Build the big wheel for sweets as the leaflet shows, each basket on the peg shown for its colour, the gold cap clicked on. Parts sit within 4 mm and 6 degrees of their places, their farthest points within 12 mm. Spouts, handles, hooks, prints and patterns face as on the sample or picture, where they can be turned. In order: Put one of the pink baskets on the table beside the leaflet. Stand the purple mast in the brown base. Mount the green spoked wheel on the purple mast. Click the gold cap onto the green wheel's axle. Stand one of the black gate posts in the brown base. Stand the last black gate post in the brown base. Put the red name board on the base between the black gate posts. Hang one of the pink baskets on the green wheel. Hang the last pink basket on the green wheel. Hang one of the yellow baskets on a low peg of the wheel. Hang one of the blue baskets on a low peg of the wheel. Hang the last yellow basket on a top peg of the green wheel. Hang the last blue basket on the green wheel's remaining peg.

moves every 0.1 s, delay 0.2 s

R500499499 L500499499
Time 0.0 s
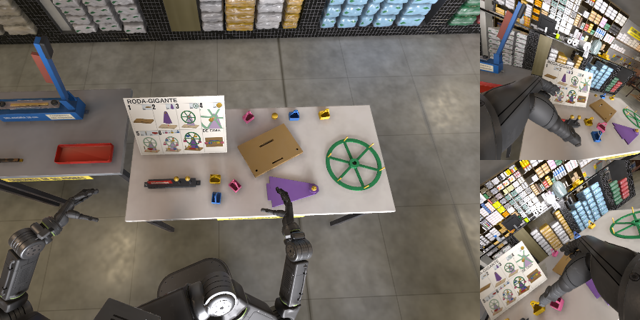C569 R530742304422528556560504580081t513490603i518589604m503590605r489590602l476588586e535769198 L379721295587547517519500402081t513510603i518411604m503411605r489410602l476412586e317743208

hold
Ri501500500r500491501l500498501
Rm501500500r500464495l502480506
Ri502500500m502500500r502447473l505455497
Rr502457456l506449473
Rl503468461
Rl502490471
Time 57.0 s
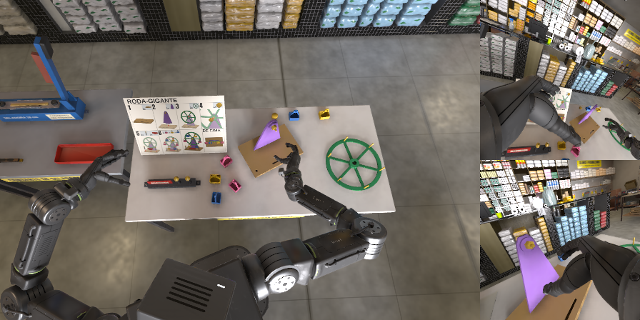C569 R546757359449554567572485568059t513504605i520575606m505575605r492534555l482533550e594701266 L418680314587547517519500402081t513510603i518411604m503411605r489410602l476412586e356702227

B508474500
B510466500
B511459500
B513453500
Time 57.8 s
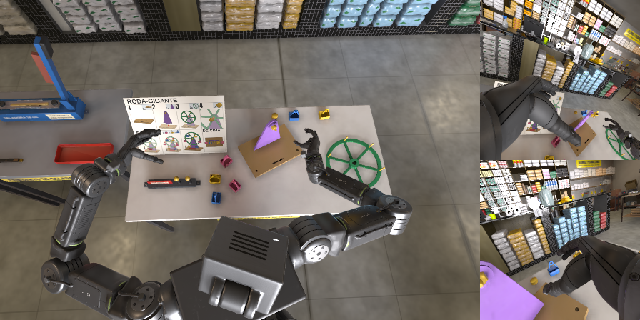C569 R573757381449554567572485568059t513504605i520575606m505575605r492534555l482533550e622701288 L445680335587546517519500402081t513510603i518411604m503411605r489410602l476412586e383702249

B518438500
B518439500
B517440499
B516443499
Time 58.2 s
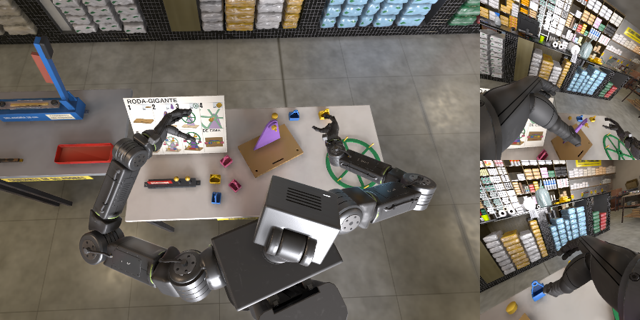C569 R596757399449554566572485568059t513504605i520575606m505575605r492534555l482533550e644701305 L468680354587547517519500402081t513510603i518411604m503411605r489410602l476412586e405702266

B515447500
B513453500
B512459500
B510466500
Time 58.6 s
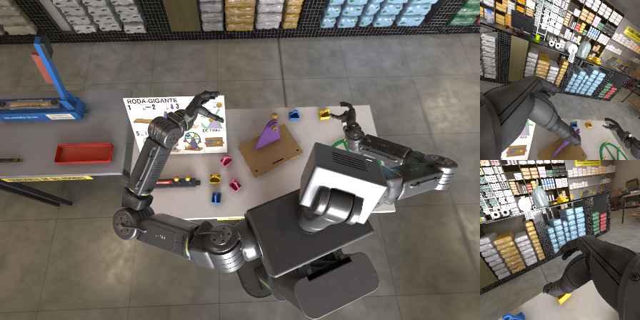C569 R616757414449554566572485568059t513504605i520575606m505575605r492534555l482533550e663701320 L488680369587547517519500402081t513510603i518411604m503411605r489410602l476412586e425702281

B508474500
B505482500
B502490500
hold
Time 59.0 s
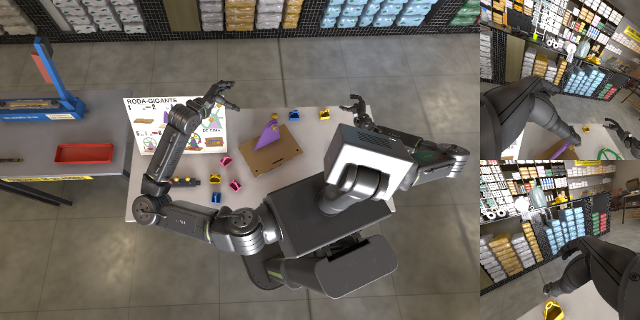C569 R625757422449554566572485568059t513504605i520575606m505575605r492534555l482533550e673701328 L497680377587547517519500402081t513510603i518411604m503411605r489410602l476412586e434702289

hold
hold
hold
hold
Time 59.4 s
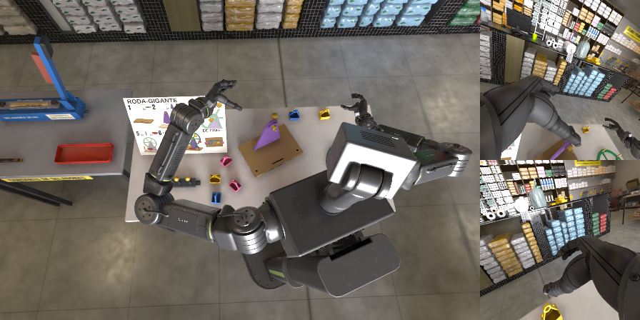C569 R626757422449554567572485568059t513504605i520575606m505575605r492534555l482533550e674701329 L497680376587547517519500402081t513510603i518411604m503411605r489410602l476412586e435702290

hold
hold
hold
hold
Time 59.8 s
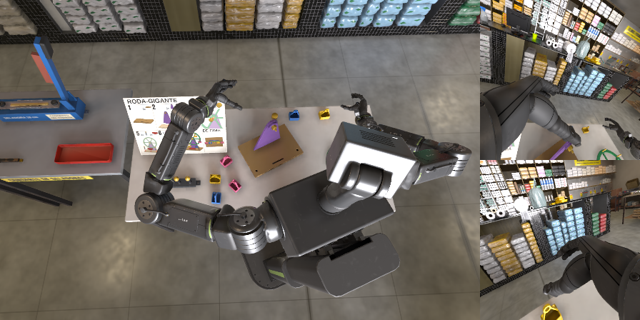C569 R626757422449554567572485568059t513504605i520575606m505575605r492534555l482533550e674701329 L498680377587547517519500402081t513510603i518411604m503411605r489410602l476412586e435702290

hold
hold
R502503488498499496500e503497493
R504507477495497493500e505494487
R506511464492495488500e507493477
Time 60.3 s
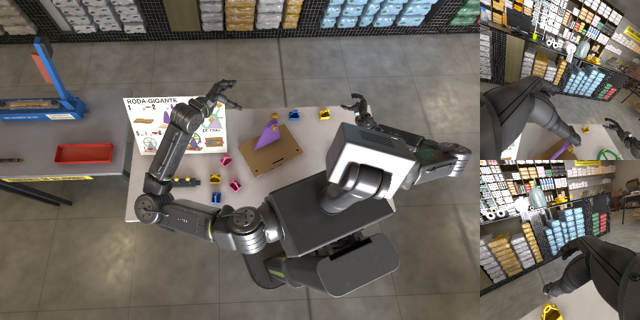C569 R626757422449554566572485568059t513504605i520575606m505575605r492534555l482533550e674701328 L498680377587547517519500402081t513510603i518411604m503411605r489410602l476412586e435702290

R508514457490494486500e507495469
R509516453489493484500e506497464
R510518453488493483500e504498464
R510519454488493483500e503497466
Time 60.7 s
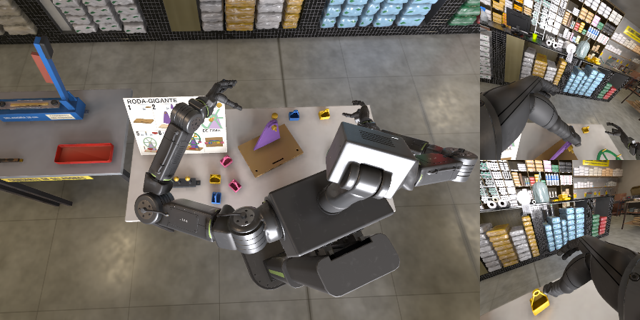C569 R628762410454567558566482573059t513504605i520575606m505575605r492534555l482533550e677699319 L498680377587547517519500402081t513510603i518411604m503411605r489410602l476412586e435702290

R510519455488492483500e500501463
R510520456487492484500e497507457
R510520457487492484500e492514453
R510520458487492484500e488516454
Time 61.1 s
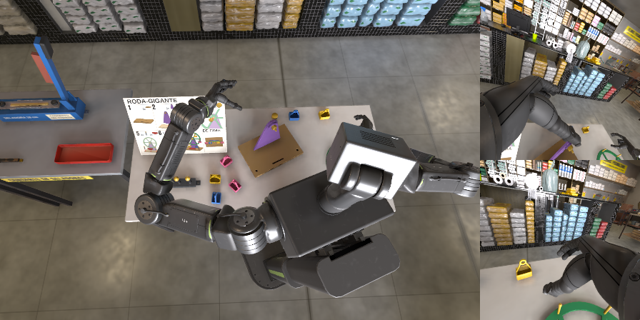C569 R632769394465583544555481581059t513504605i520575606m505575605r492534555l482533550e677699305 L498680377587547517519500402081t513510603i518411604m503411605r489410602l476412586e435702290

R510521459487492484500e486516457
R510522461487491484500e486513462
R510523462487491484500e486512467
R510523464487491484500e487509472
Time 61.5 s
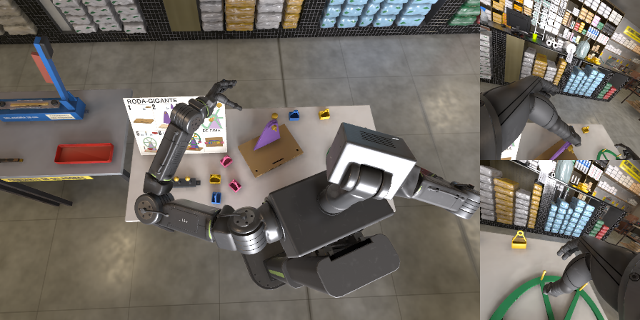C569 R636776380478594528544484588059t513504605i520575606m505575605r492534555l482533550e673705290 L498680377587547517519500402081t513510603i518411604m503411605r489410602l476412586e435702290

R510523465488491484500e488507477
R509520470489492486500e491505484
R508516476491494489500e494503489
R505510485e497502494
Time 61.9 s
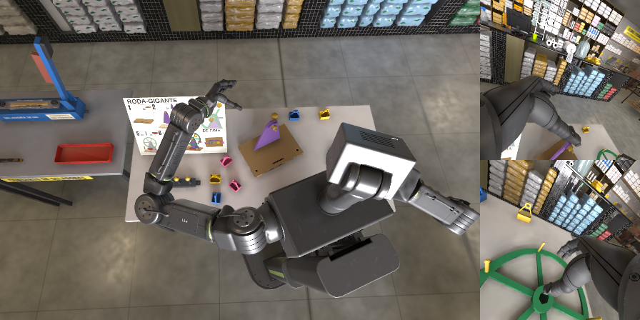C569 R640785367494599513532490594059t513504605i520575606m505575605r492534555l482533550e668708281 L498680377587547517519500402081t513510603i518411604m503411605r489410602l476412586e435702290

Re499501498
hold
hold
hold
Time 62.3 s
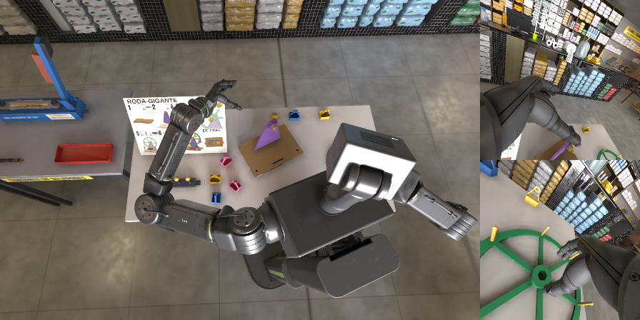C569 R642788362501600506527494596059t513504605i520575606m505575605r492534555l482533550e668708280 L498680377587547517519500402081t513510603i518411604m503411605r489410602l476412586e435702290

hold
hold
hold
R500500500
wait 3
R500511499499500500500
R500522500
R500529501
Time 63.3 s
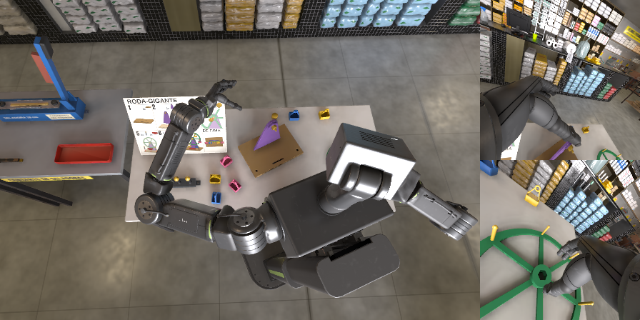C569 R642788362501600506527494596059t513504605i520575606m505575605r492534555l482533550e668709280 L498680377587547517519500402081t513510603i518411604m503411605r489410602l476412586e435702290

R500530501
R501527501
R501524500
R500515500
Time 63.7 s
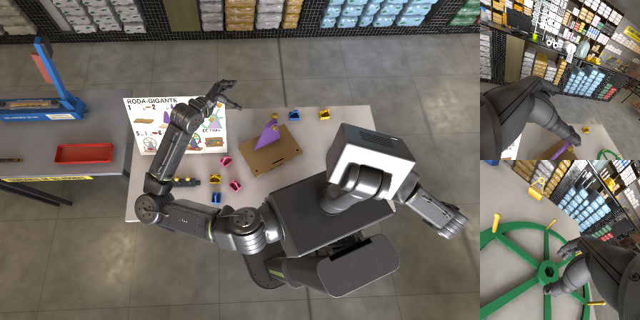C569 R642798363501600505527495596059t513504605i520575606m505575605r492534555l482533550e664716281 L498680377587547517519500402081t513510603i518411604m503411605r489410602l476412586e435702290

R500508499
R500502499
Ri500499500m500497500
Rt500505500i500493500m500492500
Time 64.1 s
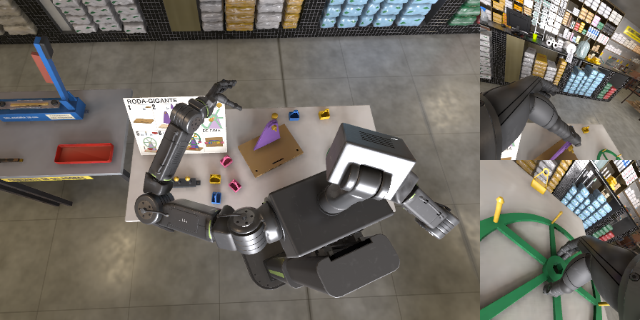C569 R642803363501600505527495596059t513504605i520575606m505575605r492534555l482533550e663719282 L497680377587547517519500402081t513510603i518411604m503411605r489410602l476412586e435702290

Rt500509500i500490500m500488500
Rt500510500i500490500m500488500
Rt500506500i500489500m500493500
Rt500497500i500495500m500494500
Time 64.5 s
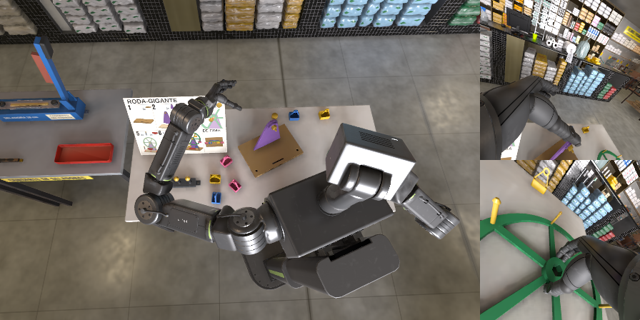C569 R642803363501600505527495596048t513506605i520567606m505565606r492534555l482533550e663718282 L497680377587547517519500402081t513510603i518411604m503411605r489410602l476412586e435702290

Ri500494499m500494499
Rt500503500i500496499m500497499
Rt501514500i500492499m500495498r500500499l500500499
Rt501525498i499489498m499491497r500500497l500500498
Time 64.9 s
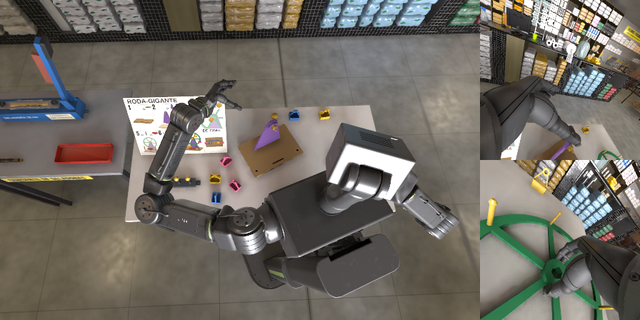C569 R642803363501600505527495596048t512501605i519563605m506561605r492534555l482533550e663719282 L497680377587547517519500402081t513510603i518411604m503411605r489410602l476412586e435702290

Rt502528497i499488497m499490496l501500498
Ri499488497m499489496l501501498
Ri500487497m499488496r500500498l501501498
Rt502526496i500487497r500500498l500500498
Rm499488496r500500498l500500498
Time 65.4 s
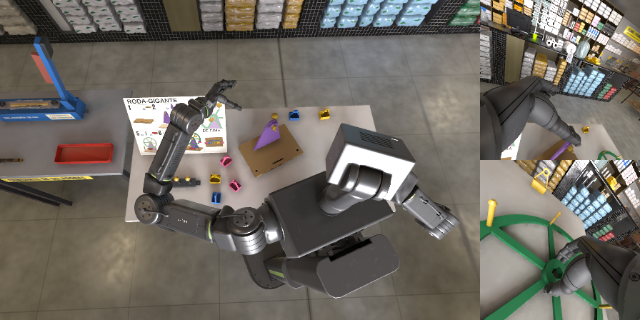C569 R642803363501600505527494596044t512505605i519561605m506561605r492534551l483534546e663719282 L497680377587547517519500402081t513510603i518411604m503411605r489410602l476412586e435702290

hold
Rr500500498l500500498
R500496499
R500487499
R500477500r499501498l500501499e511483501
R499471500e513479501
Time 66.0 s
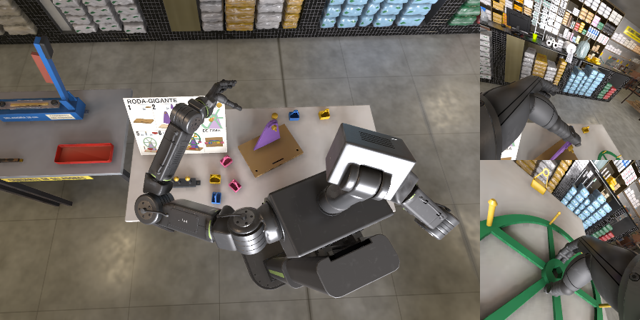C569 R642802363501600506527494596043t512506604i519561605m507561605r492534549l482533544e663718281 L498680377587547517519500402081t513510603i518411604m503411605r489410602l476412586e435702290

R491469501503498498500e507485498
R476468503507496497500m498486495r500501499l500501499e496498491
R462471506512493496500e484513485
R450477507516492495500e473526480
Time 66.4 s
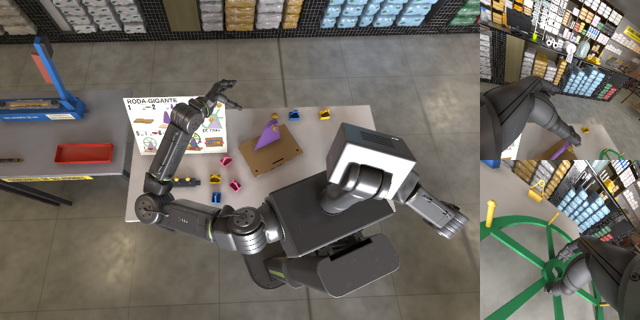C569 R639792364503600508525491596042t512506604i518560605m507561605r491535547l482535543e665713280 L498680377587547517519500402081t513510603i518411604m503411605r489410602l476412586e435702290

R445482506518490495500
R443483503519489496500
R444483501520489498500
R445481498520489499500e456519472
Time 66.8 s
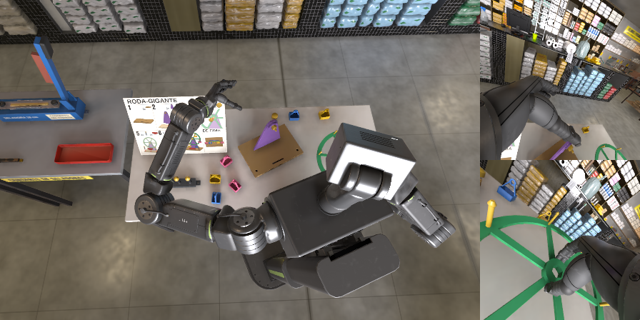C569 R622784367507596528514471595042t512506604i518560605m507561605r492536547l482535542e655722273 L497680377587547517519500402081t513510603i518411604m503411605r489410602l476412586e435702290

R446479497520488500500e457514474
R446477496520487501500e467510481
R447475497519487502500e479507490
R447474497519487503500e495506503
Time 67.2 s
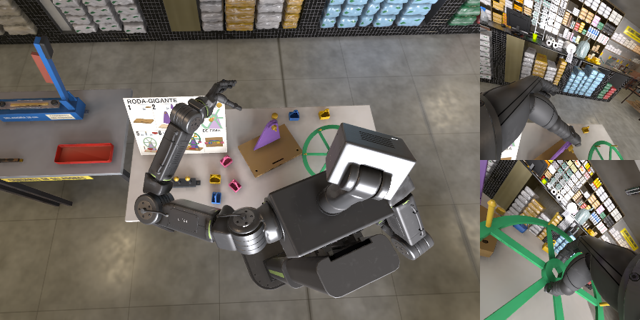C569 R603777367503586550502450586042t512506604i518560605m507561605r492536547l482535542e641728264 L497680377587547517519500402081t513510603i518411604m503411605r489410602l476412586e435702290

R449472498519487504500e501507510
R451472498519487505500e504510514
R453473498519487505500
R454475497519487506500
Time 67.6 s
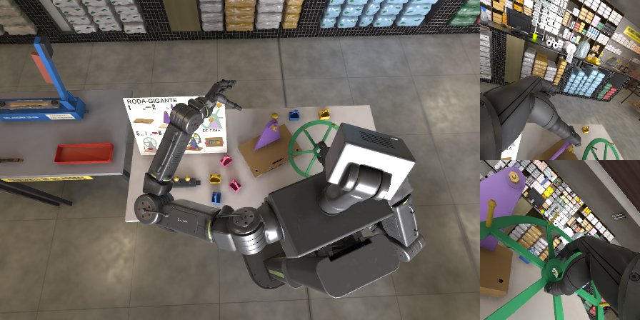C569 R585767367491573568492432573042t512506604i518560605m507561605r492536547l482535542e639731266 L497680377587547517519500402081t513510603i518411604m503411605r489410602l476412586e435702290

R456477497519487507500
R459479498519488507500
R460480498519488507500
R461481499519488507500
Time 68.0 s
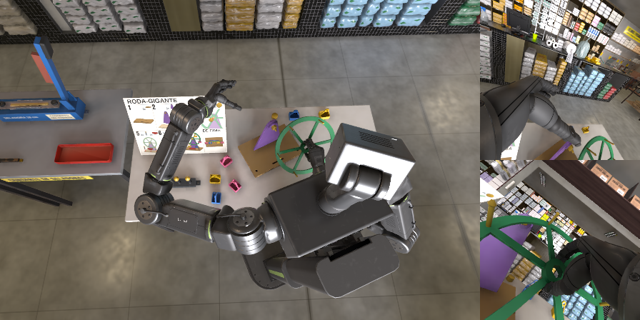C569 R569758367477555580488417554042t512506604i518560605m507561605r492536547l482535542e640736274 L497680377587547517519500402081t513510603i518411604m503411605r489410602l476412586e435702290

R462482499519488507500
R462482499519489507500i501488497m497485494r500501500
R464485504517490507500
R466489512514491506500e481518535
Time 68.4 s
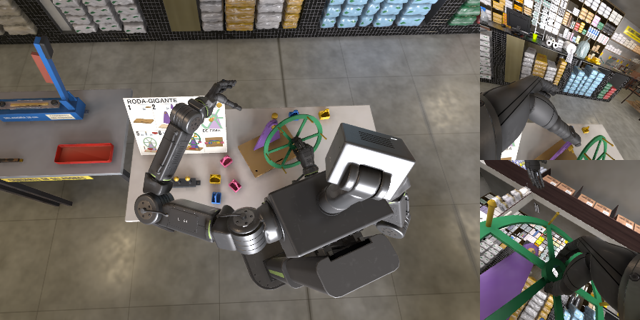C569 R555751367463534586490406532042t512506604i518560605m507561605r492536547l482535542e639743287 L497680377587547517519500402081t513510603i518411604m503411605r489410602l476412586e435702290

R472494519509494504500t502525497m498486495
R479498523505496502500
R487500519
R494501511m497485494
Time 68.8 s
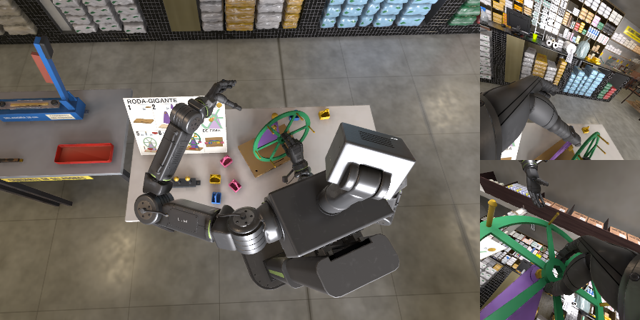C569 R544748372454520587494402519042t512506604i518560605m507561605r492536547l482535542e632748297 L497680377587547517519500402081t513510603i518411604m503411605r489410602l476412586e435702290

R498500504500500500500
hold
Ri502489498m498486495
hold
